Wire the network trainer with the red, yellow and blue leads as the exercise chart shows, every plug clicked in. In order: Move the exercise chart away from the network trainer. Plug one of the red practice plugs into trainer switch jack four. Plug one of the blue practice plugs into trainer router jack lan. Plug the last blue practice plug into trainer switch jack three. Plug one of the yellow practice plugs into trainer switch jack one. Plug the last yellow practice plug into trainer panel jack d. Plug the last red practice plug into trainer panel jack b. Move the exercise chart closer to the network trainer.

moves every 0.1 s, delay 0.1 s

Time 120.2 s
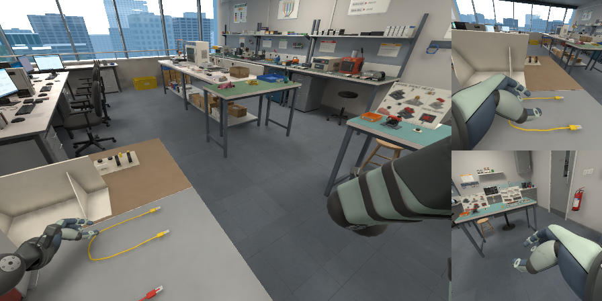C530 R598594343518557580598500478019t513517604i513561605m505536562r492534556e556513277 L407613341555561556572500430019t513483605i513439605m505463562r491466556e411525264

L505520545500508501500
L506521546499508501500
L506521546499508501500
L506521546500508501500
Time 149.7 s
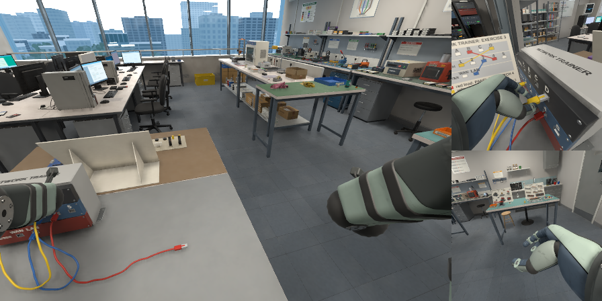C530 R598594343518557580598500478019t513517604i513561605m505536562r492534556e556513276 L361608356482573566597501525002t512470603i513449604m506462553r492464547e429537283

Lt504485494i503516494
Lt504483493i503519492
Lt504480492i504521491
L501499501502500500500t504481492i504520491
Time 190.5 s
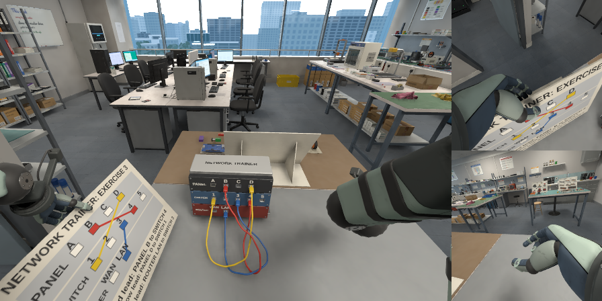C530 R598595343518557580598500478019t513517604i513561605m505536562r492534556e556513277 L409593338550574544585450488029t513480604i518439605m504438605r489438602e442512259

Lt500497500i500505500m500505500r500506500
Lt500497500i500505500m500505500r500506500
Lt500497500i500505500m500505500r500506500
Lt500497500i500505500m500505500r500506500
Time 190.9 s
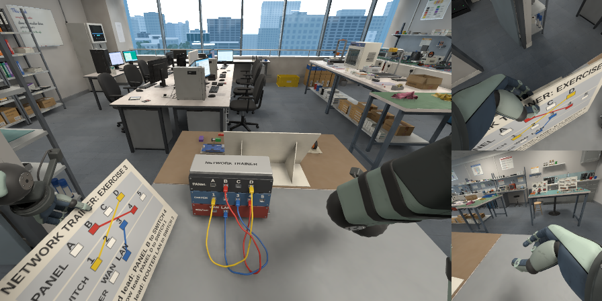C530 R598595343518557580598500478019t513517604i513561605m505536562r492534556e556513277 L409593338550575544585450488018t513476604i518446605m504445605r489446603e442512259

Lt500497500i500505500m500505500r500506500
Lt500497500i500505500m500505500r500506500
Lt500496500i500505500m500505500r500506499
Li500506500m500505500r500505499
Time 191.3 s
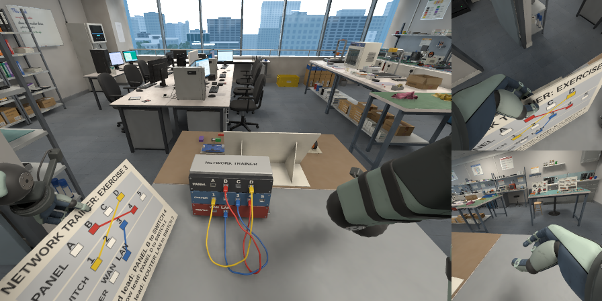C530 R598595343518557580598500478019t513517604i513561605m505536562r492534556e556513277 L409593338550574544585450488009t513473604i518452606m504451605r489453603e442512259

Lt499496500i500505500m500505500
Lt500499500i500502500m499500500r500503500
Lt501488495i499507496m500502498r500503500
Lt503477489i499512493m500504496r501503499
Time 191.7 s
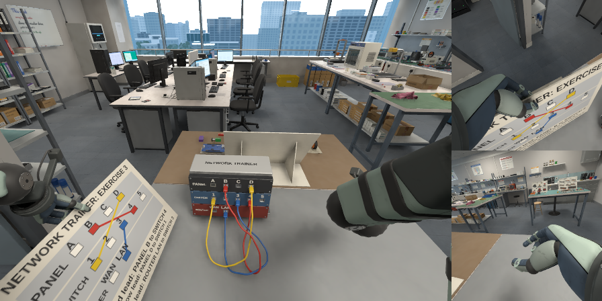C530 R598595343518557580598500478019t513517604i513561605m505536562r492534556e556513277 L409593338550574544585450488002t513471605i518457606m504456605r489457602e442512259

Lt503472485i499515491m501507496r501505498
L500495499500502500500t503474487r501506497
L499488499500505500500t503474487r501506497
L499481499500507500500r502507497
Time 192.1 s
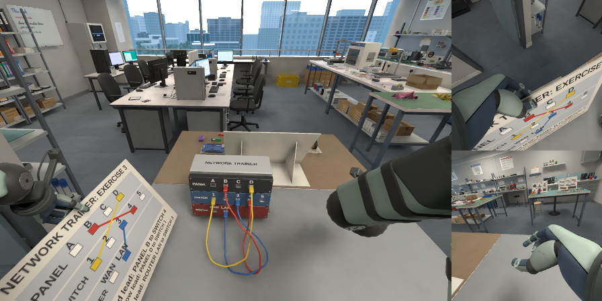C530 R598595343518557580598500478019t513517604i513561605m505536562r492534556e556513277 L409593338551575543585450487000t513468603i517458604m504457604r489457603e442512259

L499475498500510500500
L498471494500512500500i500516492
L497469489500514499500
L496469483500515499500
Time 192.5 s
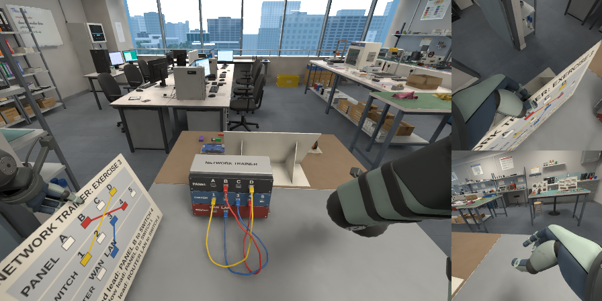C530 R598595343518557580598500478019t513517604i513561605m505536562r492534556e556513276 L409584337556575536583450476000t513468603i516458604m504457603r490459602e439511255

L495468476500516499500
L496468472500516500500e491494480
L498470471500516500500
L504474473500517500500
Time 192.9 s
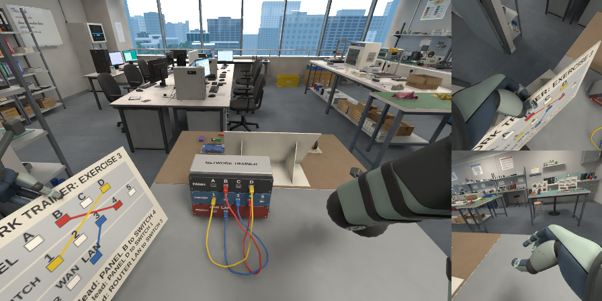C530 R598595343518557580598500478019t513517604i513561605m505536562r492534556e556513276 L407571328562575523576450458000t513468603i517458605m504458603r490459602e435508246

L512479474500517499500e498496485
L518485477500517499500e504497493
L519491482500516499500e505499499
L519496486499516499500e502500501
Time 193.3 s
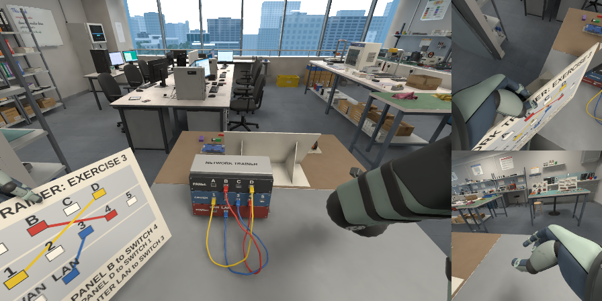C530 R598595343518557580598500478019t513517604i513561605m505536562r492534556e557513277 L411562317566575507563450441000t513468603i517458605m504458603r490460602e435506240

L519498489499516500500e500501502
L519499490500517500500e500501502
L521500490500517499500
L523501490500516499500
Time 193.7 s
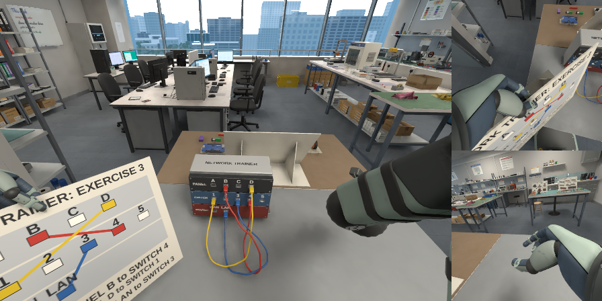C530 R598595343518557580598500478019t513517604i513561605m505536562r492534556e556513277 L419562312565575491548450428000t513468603i517457605m504458603r490460602e437505240

L524503490500516499500
L526504490500516500500e507500505
L528504491500517500500e510500507
L529505492500516500500e510501506
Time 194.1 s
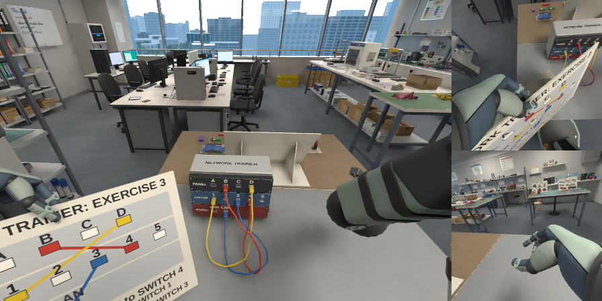C530 R598594343518557580598500478019t513517604i513561605m505536562r492534556e556513277 L427563308563575478532450419000t513468603i517458605m504458603r490460602e439505240

L530506492499517499500
L529506493499516500500
L527505495500516500500
L526504497500516500500
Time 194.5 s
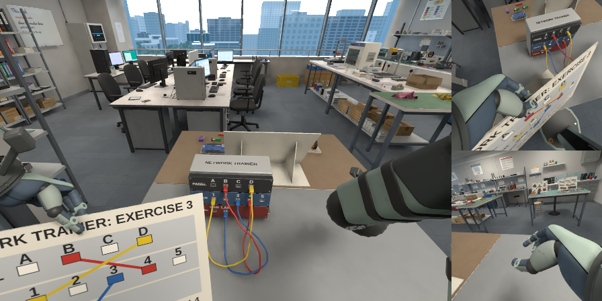C530 R598594343518557580598500478019t513517604i513561605m505536562r492534556e556513277 L440566304555575462509450414000t513468603i517458605m504458603r490460602e443505242

L526505499500517499500
L525505501500517500500
L524504503500516500500e497503510
L526504506499513500500e497503511
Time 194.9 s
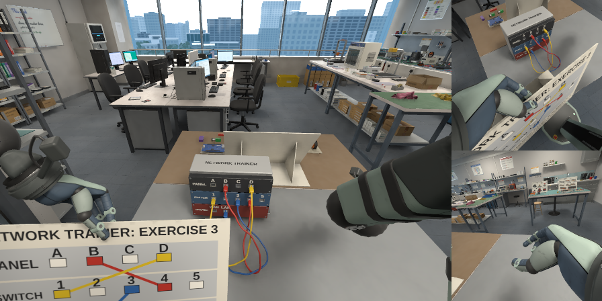C530 R598595343518557580598500478019t513517604i513561605m505536562r492534556e556513277 L451568304544575450488450414000t513468603i517458605m504458603r490460602e446506245

L529505510500508500500e502504513
L531506517500503500500
L533505525500499500500
L530504532500498500500
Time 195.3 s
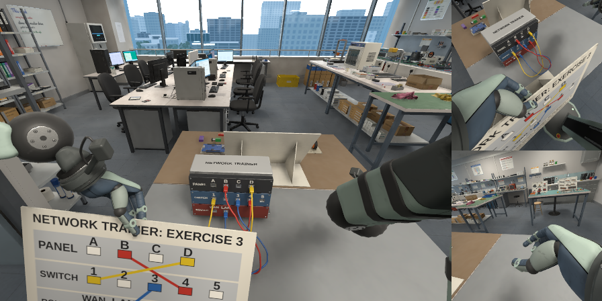C530 R598595343518557580598500478019t513517604i513561605m505536562r492534556e556513277 L463571308537575445477450417000t513468603i517458605m504458603r490460602e447508250

L525504537500497500500
L522503539500497500500
L519502540500497500500
L518502540500497500500
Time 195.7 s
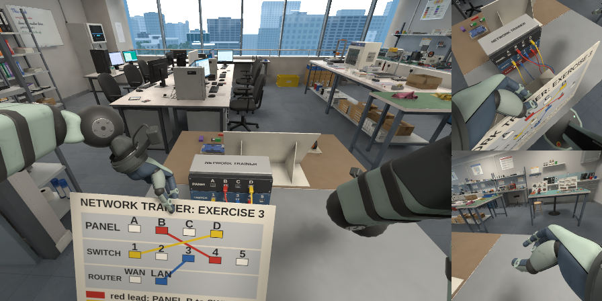C530 R598595343518557580598500478019t513517604i513561605m505536562r492534556e556513277 L474573323539575446480449416000t513468603i517458605m504458603r490460602e446514262

L519504539501497499500
L516509531501497499500
L510515521
L505514510500499500500
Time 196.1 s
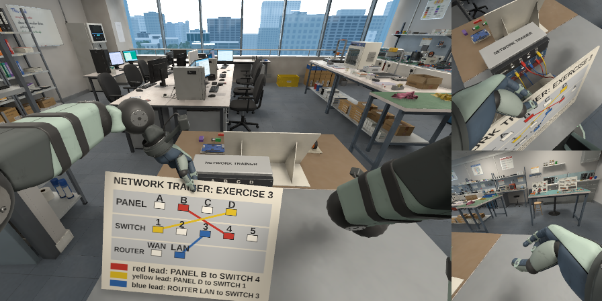C530 R598595343518557580598500478019t513517604i513561605m505536562r492534556e556513276 L482575339541574447483450415000t513468603i517458605m504458603r490460602e444525275

L502507502
Li500515492r500504498
hold
hold
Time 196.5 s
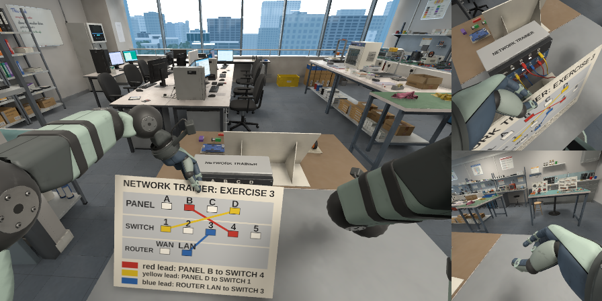C530 R598595343518557580598500478019t513517604i513561605m505536562r492534556e556513276 L484579342542574448483449415000t513468603i517458605m504458603r490460602e445528278

hold
hold
L499500498
hold
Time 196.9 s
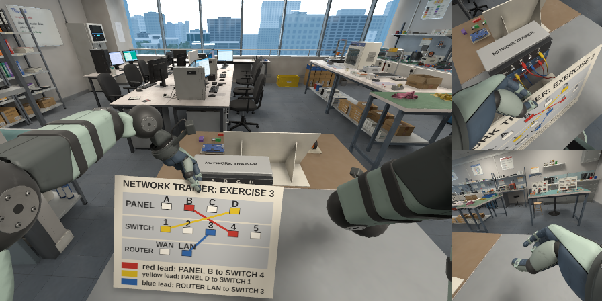C530 R598595343518557580598500478019t513517604i513561605m505536562r492534556e556513276 L484579342542574448483450415000t513468603i516458604m504458603r489460602e445528278

hold
hold
L499508498
L499518498
